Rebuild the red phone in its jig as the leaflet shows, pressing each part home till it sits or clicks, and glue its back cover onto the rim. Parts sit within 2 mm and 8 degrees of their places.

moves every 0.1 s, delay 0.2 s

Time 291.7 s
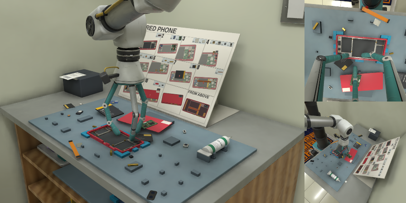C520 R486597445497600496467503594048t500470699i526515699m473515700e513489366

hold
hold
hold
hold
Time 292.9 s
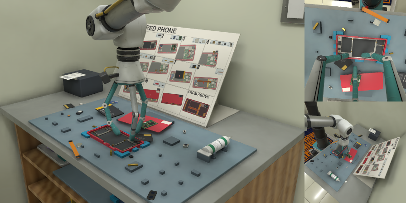C520 R486597445498600496467503594048t500470700i526515699m473515700e513489366

hold
hold
hold
hold
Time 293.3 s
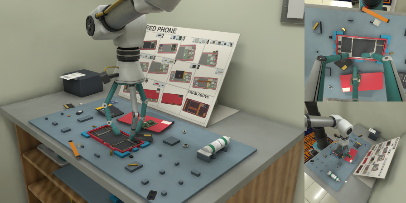C520 R486597445498600496467503594048t500470700i526515699m473515700e513489366

hold
hold
hold
hold
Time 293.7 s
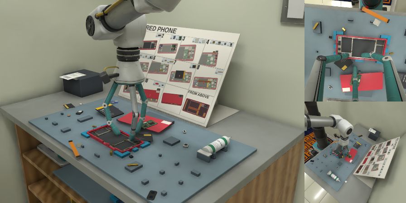C520 R486597445498600496467503594048t500470700i526515699m473515700e513489366

hold
hold
hold
hold
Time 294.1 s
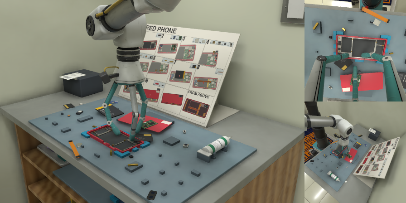C520 R486597445498600496467503594048t500470700i526515699m473515700e513489366

hold
hold
hold
hold
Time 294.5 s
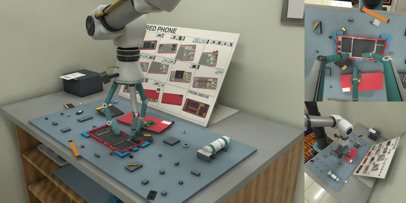C520 R486597445498600496467503594048t500470700i526515699m473515700e513489366

hold
hold
hold
hold
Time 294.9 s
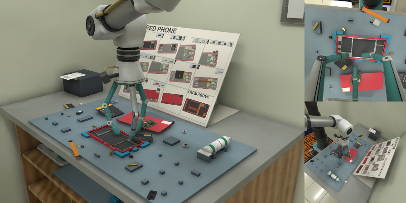C520 R486597445498600496467503594048t500470700i526515699m473515700e513489366

hold
hold
hold
hold
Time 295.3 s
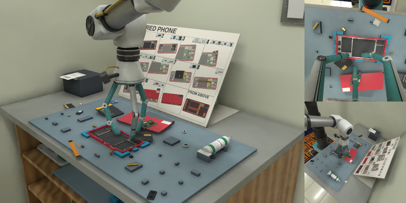C520 R486597445498600496467503594048t500470700i526515699m473515700e513489366

hold
hold
hold
hold
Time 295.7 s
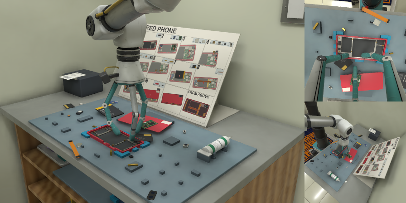C520 R486597445498600496467503594048t500470700i526515699m473515700e513489366

hold
hold
hold
hold
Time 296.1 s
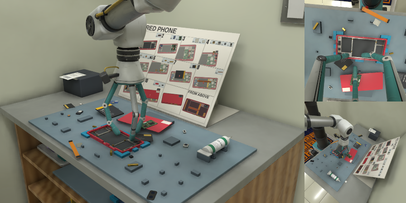C520 R486597445498600496467503594048t500470700i526515699m473515700e513489366

hold
hold
hold
hold
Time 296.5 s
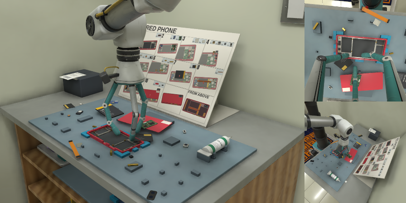C520 R486597445498600496467503594048t500470700i526515699m473515700e513489366

hold
hold
hold
hold
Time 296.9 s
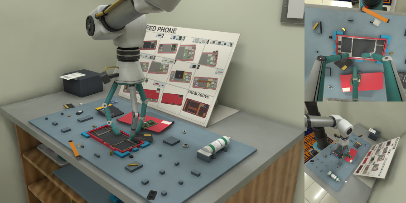C520 R486597445498600496467503594048t500470700i526515699m473515700e513489366

hold
hold
hold
hold
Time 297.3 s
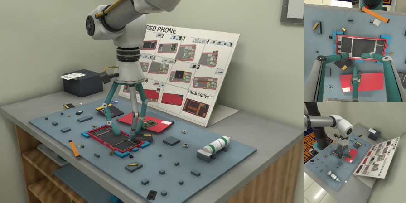C520 R486597445498600496467503594048t500470700i526515699m473515700e513489366

hold
hold
hold
hold
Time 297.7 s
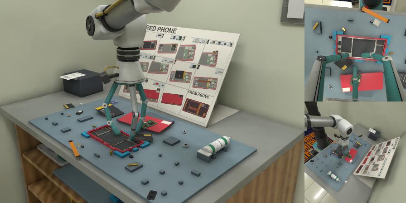C520 R486597445498600496467503594048t500470700i526515699m473515700e513489366

hold
hold
hold
hold
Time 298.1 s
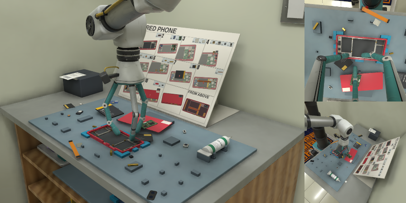C520 R486597445498600496467503594048t500470700i526515699m473515700e513489366

hold
hold
hold
Rt500493501
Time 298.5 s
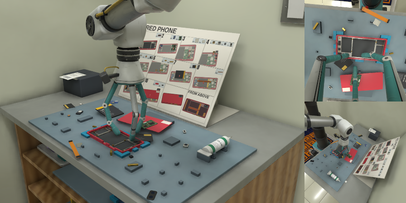C520 R486597445498600496467503594048t500470700i526515699m473515700e513489366

hold
hold
hold
Rt500493503
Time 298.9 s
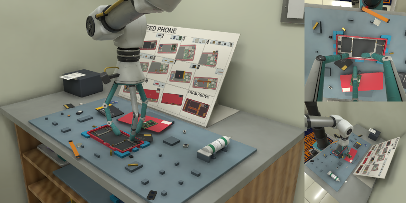C520 R486597445497600496467503594048t500470699i526515699m473515700e513489366

hold
hold
hold
hold
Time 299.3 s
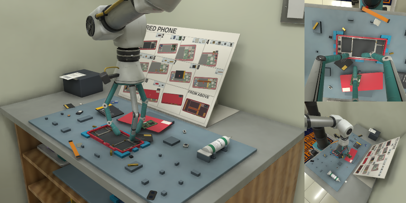C520 R486597445498600496467503594048t500470699i526515699m473515700e513489366

Rt500493503
hold
hold
hold
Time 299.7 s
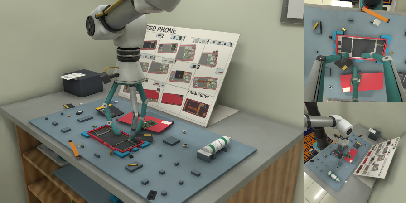C520 R486597445498600496467503594048t500470699i526515699m473515700e513489366

hold
hold
hold
hold
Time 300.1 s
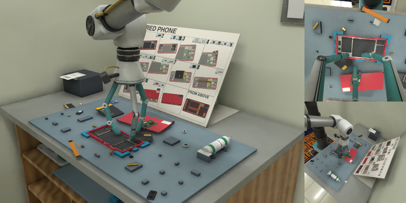C520 R486597445498600496467503594048t500470700i526515699m473515700e513489366

Rt500493502
hold
hold
hold
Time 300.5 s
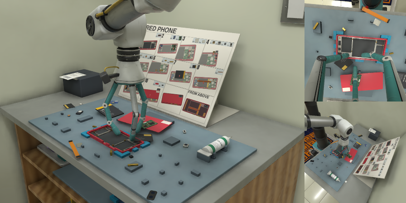C520 R486597445498600496467503594048t500470700i526515699m473515700e513489366

hold
hold
hold
hold
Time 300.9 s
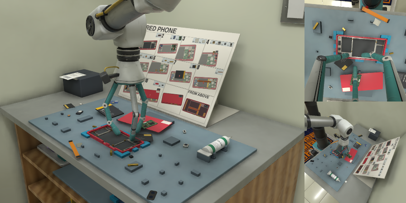C520 R486597445498600496467503594048t500470700i526515699m473515700e513489366

hold
hold
hold
hold
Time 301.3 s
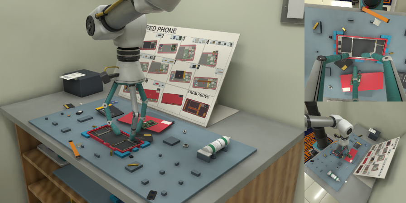C520 R486597445498600496467503594048t500470700i526515699m473515700e513489366

hold
hold
hold
hold
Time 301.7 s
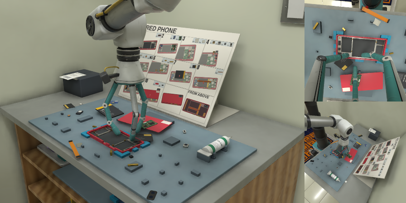C520 R486597445498600496467503594048t500470700i526515699m473515700e513489366

hold
Rt500494502
hold
hold
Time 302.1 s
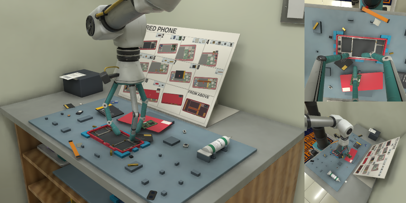C520 R486597445498600496467503594048t500470700i526515699m473515700e513489366

hold
hold
hold
hold
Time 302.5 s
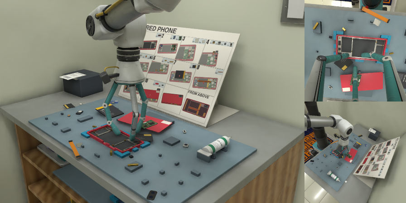C520 R486597445498600496467503594048t500470700i526515699m473515700e513489366

hold
hold
hold
hold
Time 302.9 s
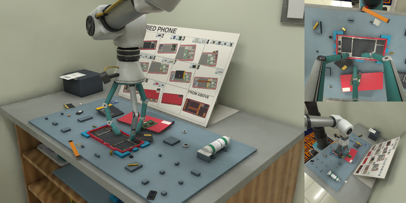C520 R486597445498600496467503594048t500470700i526515699m473515700e513489366

Rt500494501
hold
hold
hold
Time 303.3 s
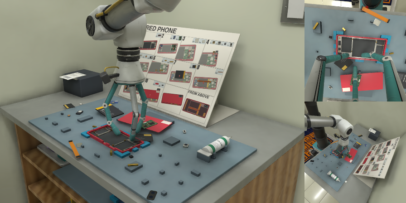C520 R486597445498600496467503594048t500470699i526515699m473515700e513489366

Rt500494503
hold
hold
hold
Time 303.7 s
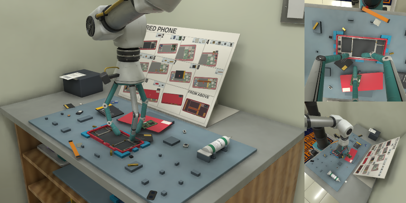C520 R486597445498600496467503594048t500470699i526515699m473515700e513489366

Rt500493502
hold
hold
hold
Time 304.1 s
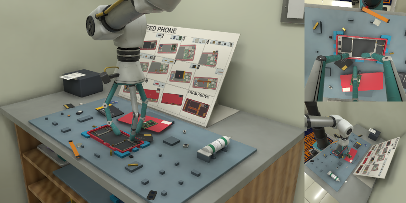C520 R486597445498600496467503594048t500470699i526515699m473515700e513489366

hold
hold
Rt500493503
hold
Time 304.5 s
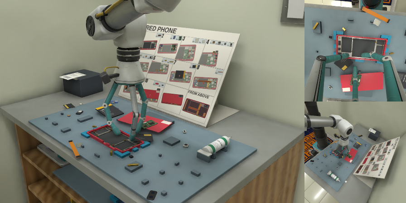C520 R486597445498600496467503594048t500470699i526515699m473515700e513489366

hold
hold
hold
Rt500493502
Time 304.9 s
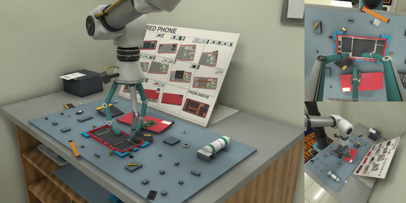C520 R486597445498600496467503594048t500470700i526515699m473515700e513489366

hold
hold
hold
hold
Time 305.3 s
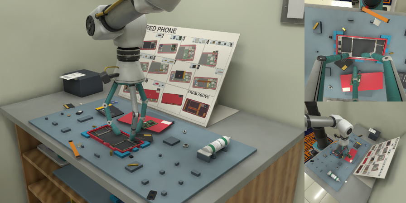C520 R486597445498600496467503594048t500470700i526515699m473515700e513489366

hold
hold
hold
hold
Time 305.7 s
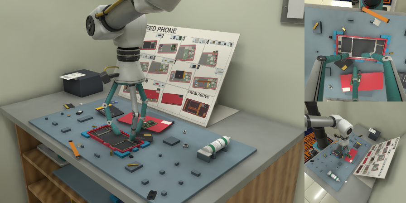C520 R486597445498600496467503594048t500470700i526515699m473515700e513489366

hold
hold
Rt500494501
hold
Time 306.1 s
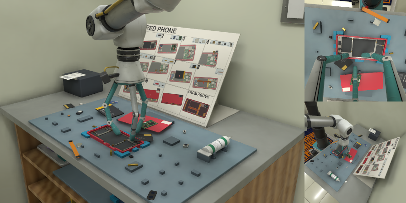C520 R486597445498600496467503594048t500470700i526515699m473515700e513489366

hold
hold
hold
Rt500494503
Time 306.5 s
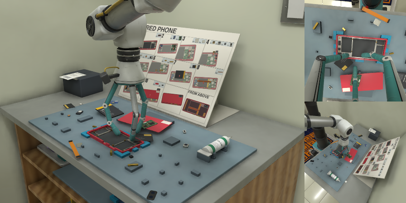C520 R486597445498600496467503594048t500470699i526515699m473515700e513489366

hold
hold
hold
Rt500493502
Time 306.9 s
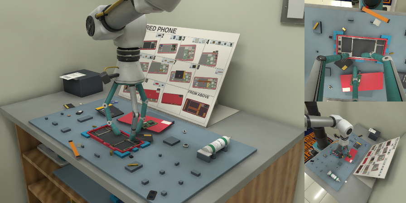C520 R486597445498600496467503594048t500470699i526515699m473515700e513489366

R503510498
hold
hold
hold
